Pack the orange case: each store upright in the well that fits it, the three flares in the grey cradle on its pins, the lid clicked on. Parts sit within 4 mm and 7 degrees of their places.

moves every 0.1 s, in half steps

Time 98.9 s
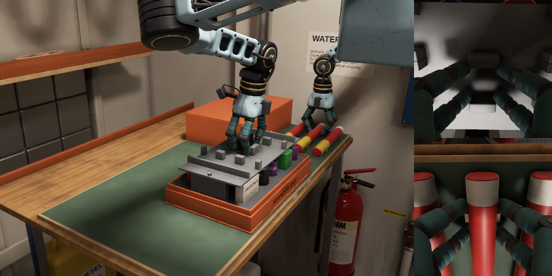C521 R596614563500600500583500444024t519479630i519520630m481520630r481479631e638500537 L523590469491599506555500583024t518520630i519480630m481480631r481520630e485511407

Rt500510497i500484494m500484494r500518493
hold
R501496498t500512496i500481492m500481492r500521491 L502500497t500493498i499513496m499514495r499486495
R501486498t500517494i500474488m500474488r500528487 Lt500497500i500505499m500505499r500495499
R499470494t500517493i500473487m500473487r500529486 Lt500501500i500499500m500499500r500501500
R489448487t500517493 Lt500502500i500497500m500497500r500503500
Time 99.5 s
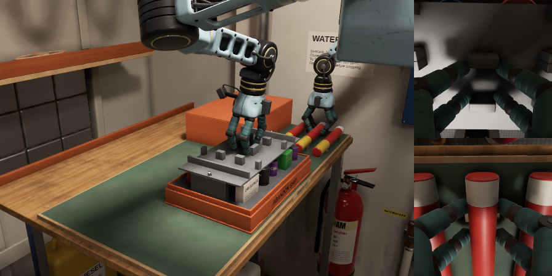C521 R596613563501600500583500444023t519480630i519519630m481520630r481480630e639499537 L523590469491599506555500583026t519521631i519479631m481479631r481520631e485511407

R476426475 L501502496t500504500i500496500m500496500r500505500
R456410458i500472487 Lt500506500i500494500m500494500r500507500
R438402440 L500498497t500506500
R423404426 L500484497t500504500i500497500m500497500r500503500
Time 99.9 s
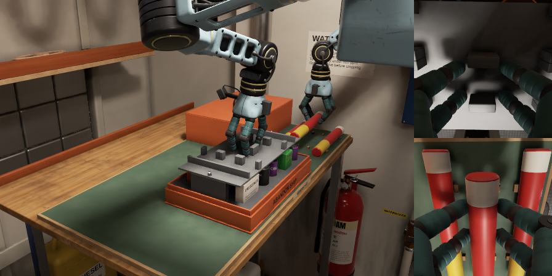C521 R591601558501600501583500444023t519480629i519520630m481520630r481480630e644495534 L523590469491599506555500583037t519526631i519473631m481473631r481527631e485511407

R414408415 L500470497t500504500i500496500m500496500r500504500
R409418407 L498460496
R406426402 L494458491498500499500
R406436395 L484466474
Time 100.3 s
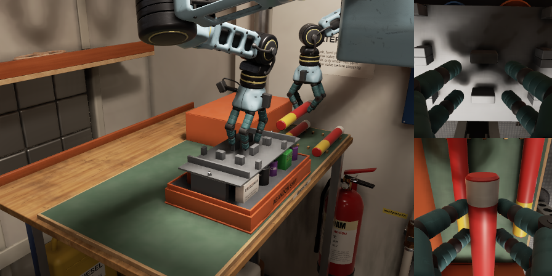C521 R577587545501600501583500444023t519480629i519520630m481520630r481480630e643495535 L523585469491599506555500583044t519530631i519470631m481470631r481530631e484509406

R406444392 L470480453498500496500
R406456385 L451492425498500496500
R407468380e406518531 L436498404496500495500
R407480376 L427500390496500495500e466472384
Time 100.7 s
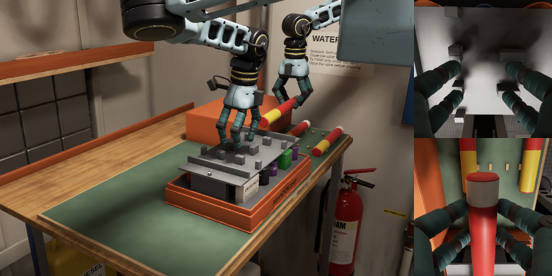C521 R562580528501600501583500444023t519480629i519520630m481520630r481480630e632497539 L516583460493600505555500583044t519530631i519470631m481470631r481530631e479506396

R410488375 L423502385495500494500
R414494373 L421504381495500494500
R418496371 L421506381495500494500
R419502370 L423508382
